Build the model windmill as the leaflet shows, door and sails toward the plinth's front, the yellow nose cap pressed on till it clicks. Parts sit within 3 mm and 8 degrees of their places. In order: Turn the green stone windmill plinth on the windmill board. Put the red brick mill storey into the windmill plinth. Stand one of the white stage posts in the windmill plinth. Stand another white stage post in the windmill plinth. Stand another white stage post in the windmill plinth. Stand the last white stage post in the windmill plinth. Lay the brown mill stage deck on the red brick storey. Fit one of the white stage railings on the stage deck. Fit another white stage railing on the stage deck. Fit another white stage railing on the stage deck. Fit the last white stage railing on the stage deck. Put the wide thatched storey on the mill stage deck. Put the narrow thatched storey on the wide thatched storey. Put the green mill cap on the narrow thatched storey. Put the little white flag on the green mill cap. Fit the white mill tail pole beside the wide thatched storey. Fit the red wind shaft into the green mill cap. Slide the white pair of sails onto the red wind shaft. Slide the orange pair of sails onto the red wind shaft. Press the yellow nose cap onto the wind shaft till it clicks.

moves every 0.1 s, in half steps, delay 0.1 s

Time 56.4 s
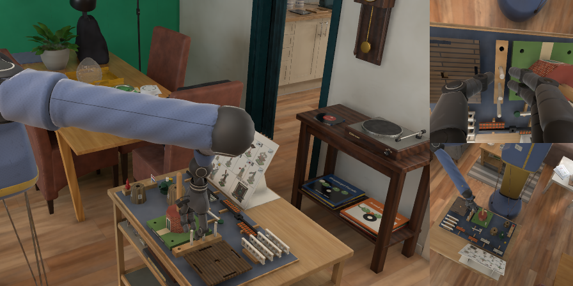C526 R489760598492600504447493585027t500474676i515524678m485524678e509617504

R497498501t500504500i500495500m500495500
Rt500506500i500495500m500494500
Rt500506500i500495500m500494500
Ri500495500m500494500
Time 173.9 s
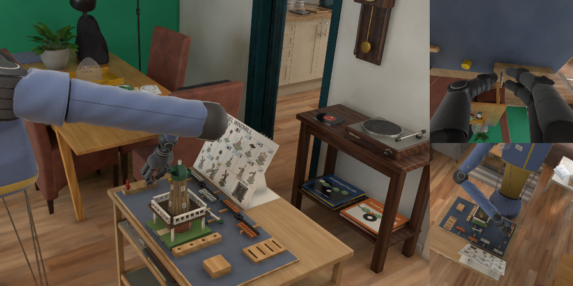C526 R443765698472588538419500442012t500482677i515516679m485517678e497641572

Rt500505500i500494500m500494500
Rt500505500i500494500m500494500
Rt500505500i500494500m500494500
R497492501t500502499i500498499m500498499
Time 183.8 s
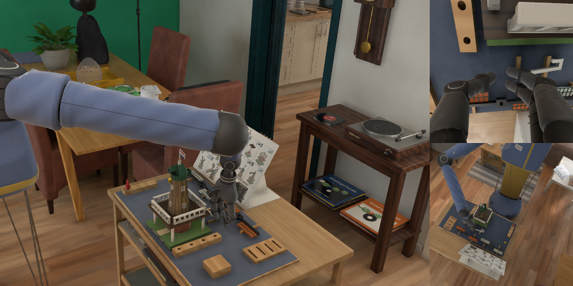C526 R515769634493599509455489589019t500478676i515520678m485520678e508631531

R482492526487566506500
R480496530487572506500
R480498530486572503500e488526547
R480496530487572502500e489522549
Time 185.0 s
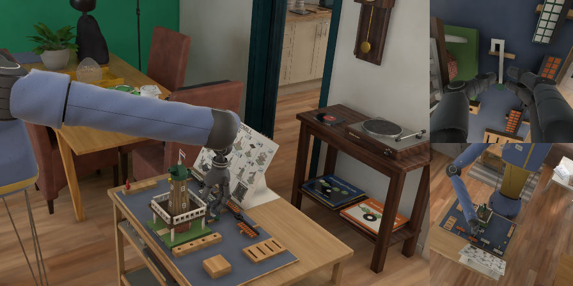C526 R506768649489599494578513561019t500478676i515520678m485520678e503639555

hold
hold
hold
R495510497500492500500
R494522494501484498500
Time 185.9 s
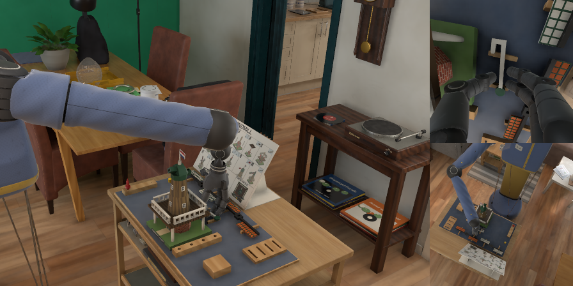C526 R505774648490599493575512565019t500478676i515520678m485520678e502641557

hold
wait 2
Rt500504500i500495500m500496500
hold
Ri500495500m500496500
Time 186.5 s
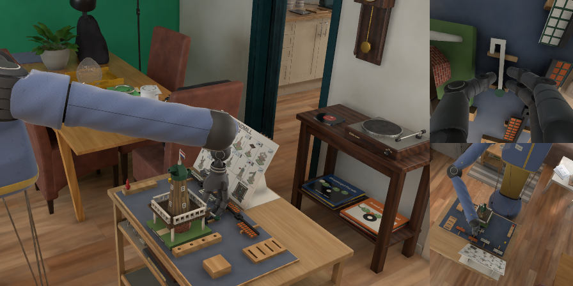C526 R505774648490599493575512565018t500479676i515519678m485520678e502641557

Rt500504500i500495500m500496500
Ri500495500m500496500
Rt500504500i500495500m500496500
Rt500504500i500495500m500496500
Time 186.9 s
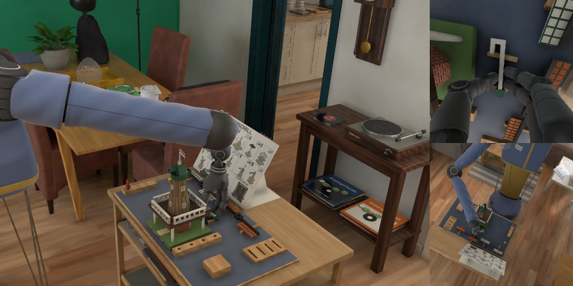C526 R505774648490599493575512565008t500484676i515513678m485514678e502641557

Rt500499500i500499500m500499500
Rt500504498i500496498m500497498
Rt500509496i500493496m500494497
Rt500513495i500491496m500492497
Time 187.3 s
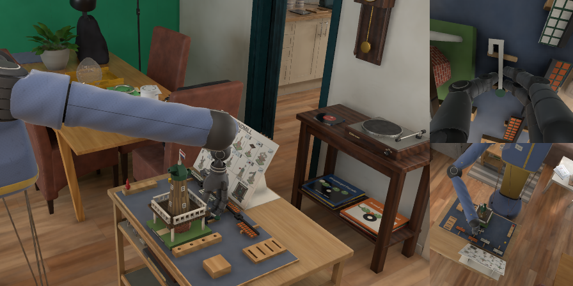C526 R505774648490599493575512565006t500484676i515511679m485513678e502641557

Rt500511495m500492497
R497488501i500491496
R497472501m500491497
R499452497503500502500t500510496
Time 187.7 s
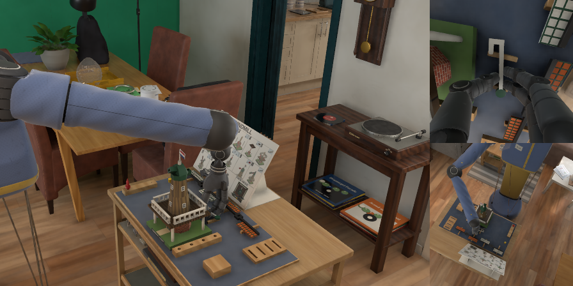C526 R505773648490599493575512565003t500486675i515511678m485512677e502641557

R502436492512500507500
R507434485521500515500
R510438480533500522500e520490386
R513444478540500526500e513500370
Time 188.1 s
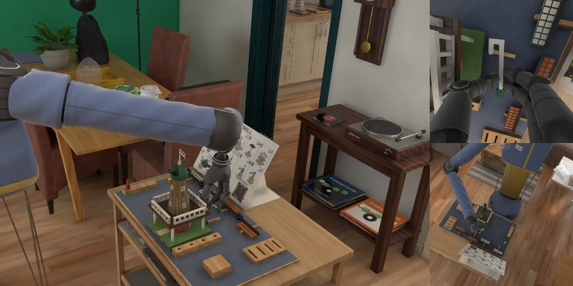C526 R506762647485599502575510566003t500486675i515511678m485512678e506636546

R513446478543502526500e506508370
R512448479543502526500
R514446480545502527500
R512446479545502527500
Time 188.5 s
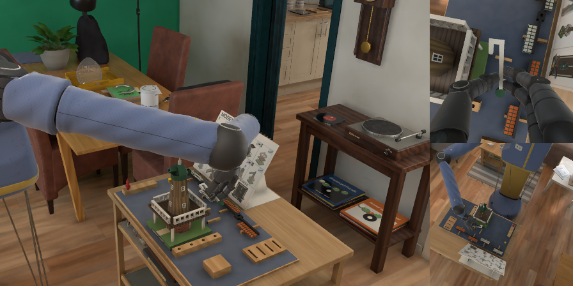C526 R509750643469590530574503567003t500486675i515511678m485512678e507636519

R512448479546502525500
R509452482546502525500
R502454480546502525500
R490460482548502524500
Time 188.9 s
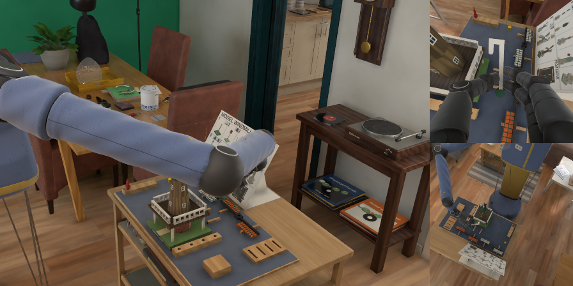C526 R512738640455570556575495566003t500486675i515511678m485512678e503642497

R478468482548504524500e463550426
R465474484547504523500
R454478484547504523500
R445484486547506523500e453568446
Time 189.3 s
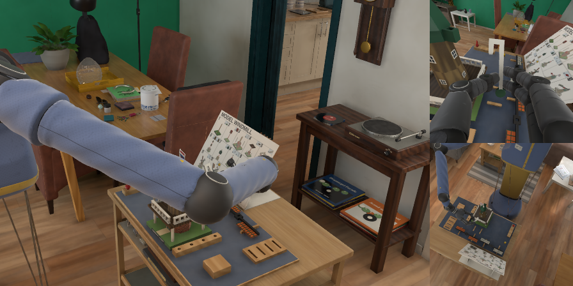C526 R508730636447540575577486562003t500486675i515511678m485512678e497651482

R447488484545506522500e452566455
R446488489540504519500e454566468
R448492494528504515500e458564477
R451496501517504510500
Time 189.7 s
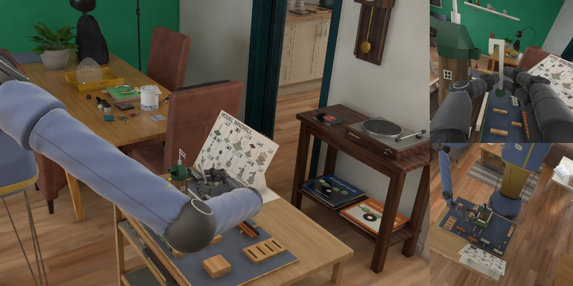C526 R498726633446509584582480554003t500486675i515511678m485512678e487663472

R460500504509502505500
R472500504
R486500503
R493500500502500501500
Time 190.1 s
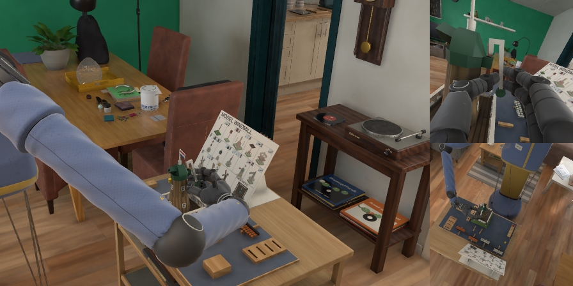C526 R490725634447500585583480552003t500486675i515511678m485512678e483669469

hold
hold
R497498498499498502500
R499500495497498505500
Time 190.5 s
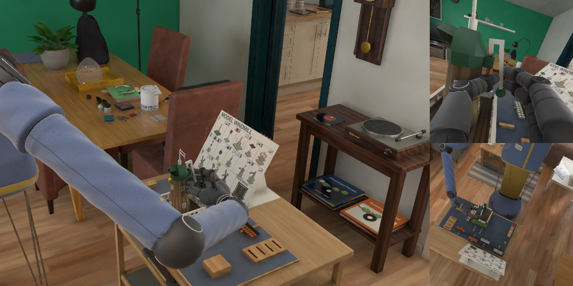C526 R490726634447499585583480552003t500486675i515511678m485512678e482670469

R499504495497498505500
R499508495496498502500
R498510499
R499512502500498500500
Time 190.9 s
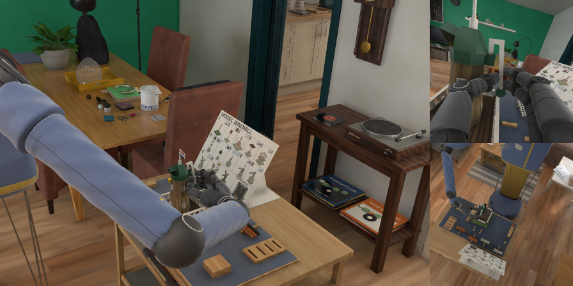C526 R490727632446499584583484554003t500486675i515511678m485512678e483670470

R497510501
R499506502
hold
hold
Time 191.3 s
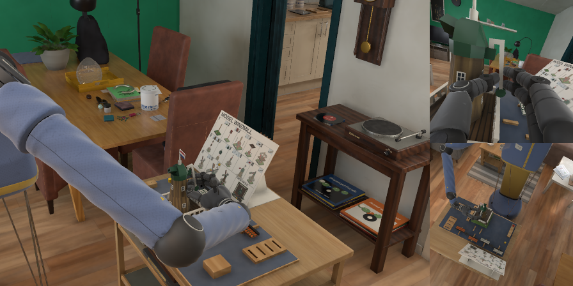C526 R490730633445499583582484554003t500486675i515511678m485512678e483671471

hold
Rt500505498i500495498m500495498
Rt500499500i500499500m500499500
Rt500498500i500502500m500502500
Rt500498500i500503500m500503500
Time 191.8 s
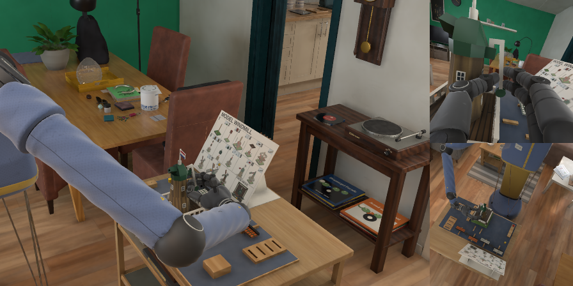C526 R490730633445499583582484554004t500485676i515511678m485512678e483671471

hold
hold
R499498497t500499500
R505498491
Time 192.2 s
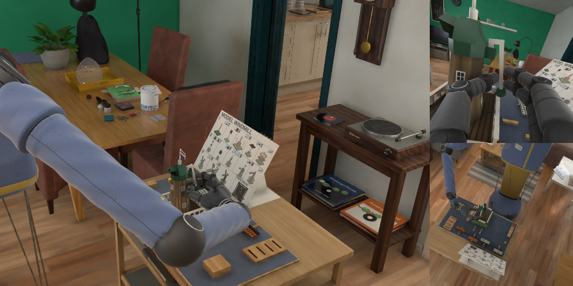C526 R490730633445499583582484554008t500484676i515514678m485515678e483671471

R515496483i500502500m500501500
R526496472
R530496466
R525496471t500501500i500501500m500501500
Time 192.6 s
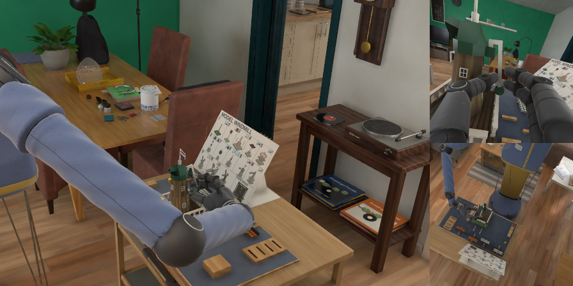C526 R494730629445499584582484554010t500483676i515515678m485515678e483669470

R515496483t500500501i500501500
hold
Rt500499501
R496498500
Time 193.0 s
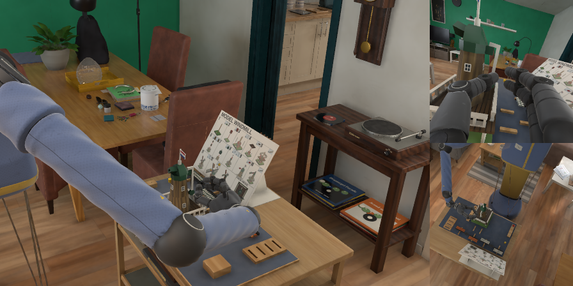C526 R498730625445499583582484554011t500483677i515516678m485516678e483668468

hold
hold
R497492501500500496500t500496500i500504500m500504500
R495488501500500488500t500492500i500508500m500508500
R493478500500500477500t500492500
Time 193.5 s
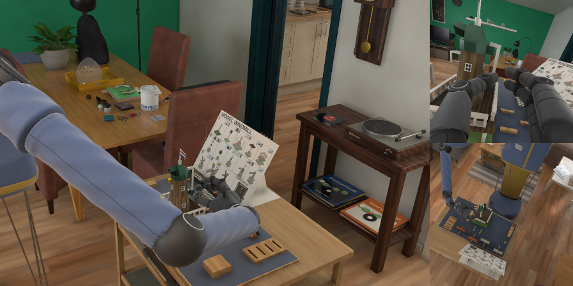C526 R498730624445500583582483554013t500482677i515517678m485517678e483667468

R493470500500498465500e522444487
R488460500502494454500e529426487
R487450502501492444500
R487446502499490439500
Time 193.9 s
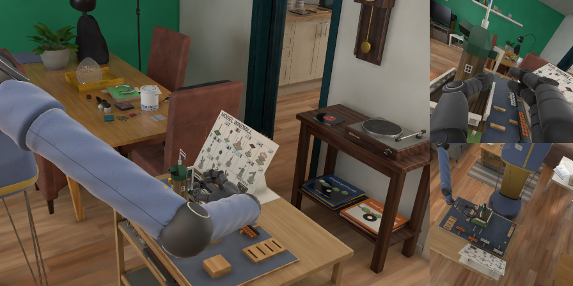C526 R497724625445512583575463555027t500474677i515524678m485524678e487656465

R487444502499486439500
R487444502499482439500
R486444503497478440500
R486444503496476441500
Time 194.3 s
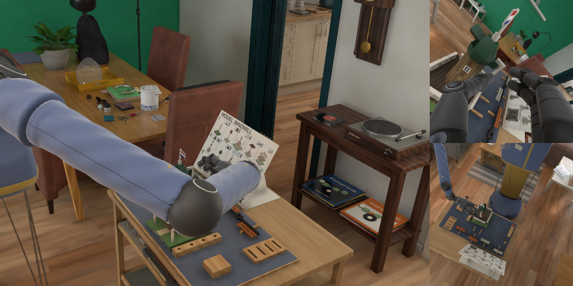C526 R494714625449536578546435560028t500474677i515524678m485524678e492640462

R485442505497472442500
R486444503495468443500
R486444503494466445500
R485444505493464446500e526440539
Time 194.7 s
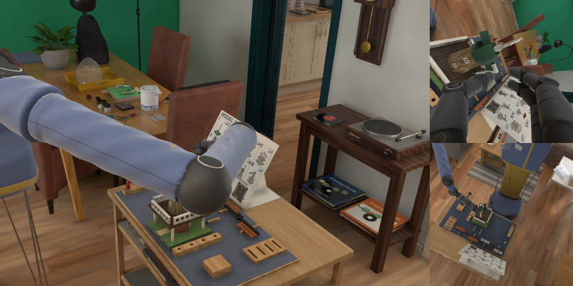C526 R492703626455558568503425566028t500474677i515524678m485524678e496627464

R485444505491462450500e526440546
R486444508489460452500e529440557
R483446509488458453500
R476448509487456455500
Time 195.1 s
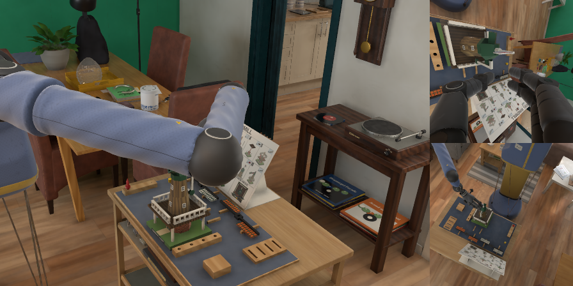C526 R490692626465577554458436564028t500474677i515524678m485524678e501615473

R466452510485454458500
R450462514482452461500
R434472521481452463500
R415480526479450464500e522440626
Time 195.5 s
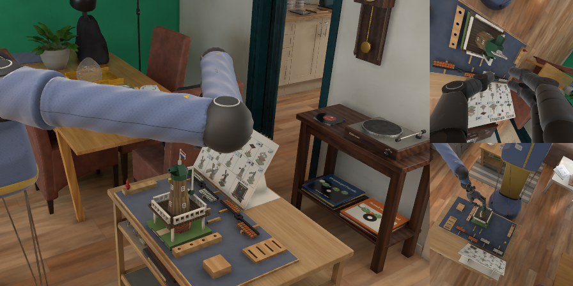C526 R484683627476590536422460548028t500474677i515524678m485524678e507603489

R402486527479450469500e515442642
R400490526477452472500e509446648
R403494526477454477500e499436649
R414494523479460480500e486410636
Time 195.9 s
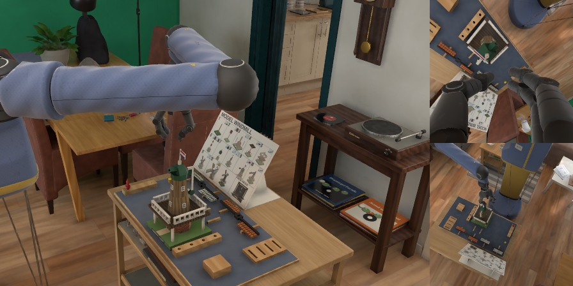C526 R466681632490598517403486518028t500474677i515524678m485524678e510591517

R426494518482466487500e473398619
R446494512486476492500e472416586
R465496507491484495500e480450553
R483498501495492497500e490476524
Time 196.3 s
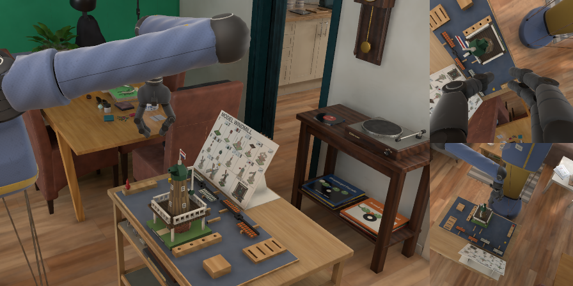C526 R451680636499600503400499494028t500474677i515524678m485524678e505571543

R493498500e499496506
Re504508498
hold
hold
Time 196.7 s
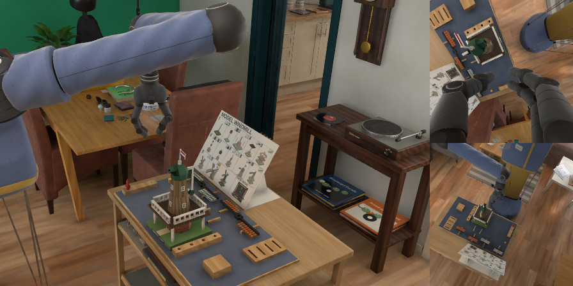C526 R449680636500600501400500490028t500474677i515524678m485524678e504568547

B500504499
B501512495
R493496503500500500500 B501521490
B501531486
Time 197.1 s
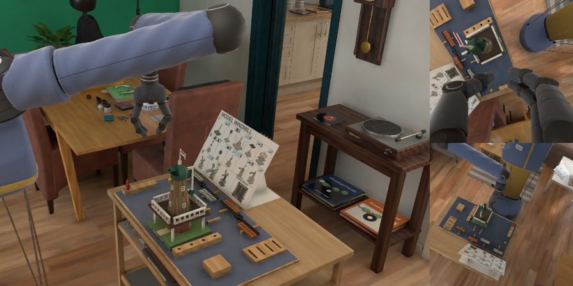C526 R449680636500600501400500491028t500474677i515524678m485524678e502568549

B501540482
R495498504 B501548479
B501555476
B502560473
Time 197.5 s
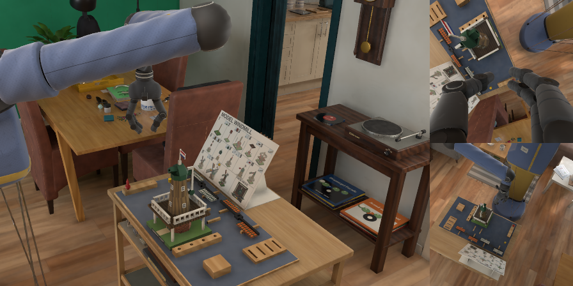C526 R443680644500600501400500496028t500474677i515524678m485524678e492568553

B503564471
B503568470
B502570469
B502569469
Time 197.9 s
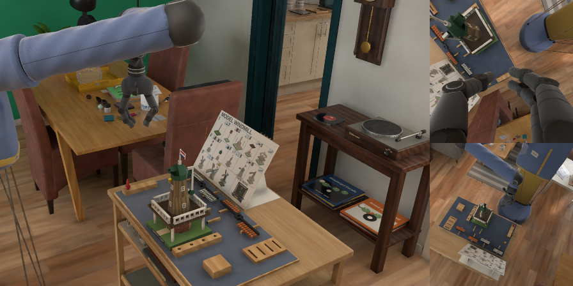C526 R435680656500600501400500505028t500474677i515524678m485524678e476568561

B503568470
B503565472
B502560474
B501554476
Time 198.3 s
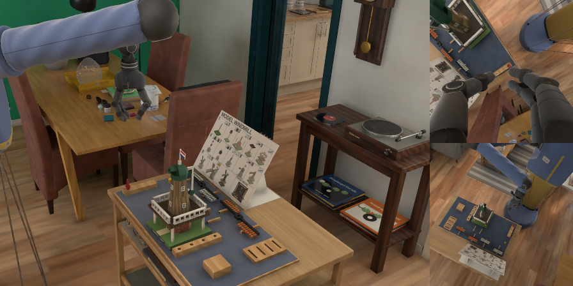C526 R426680670500600501401500513028t500474677i515524678m485524678e459568571

R497498498 B501547479
B501539483
B501531486
B501521491
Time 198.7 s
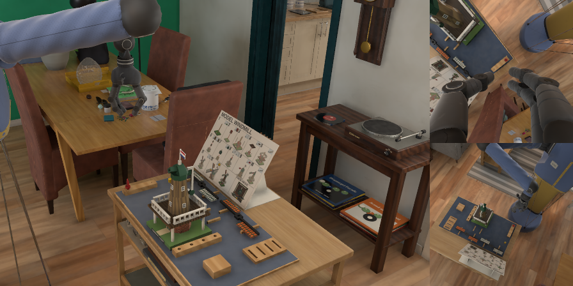C526 R421680680500600501402500520028t500474677i515524678m485524678e448568578

B500511495
hold
hold
hold
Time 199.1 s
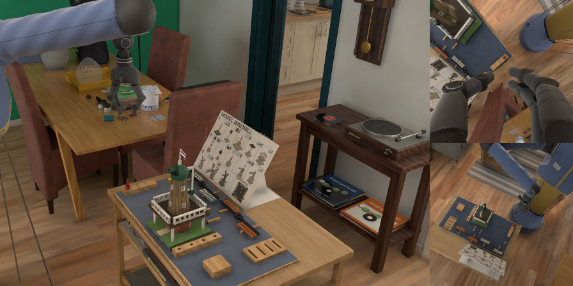C526 R420680683500600501402500522028t500474677i515524678m485524678e445568581

hold
hold
hold
hold
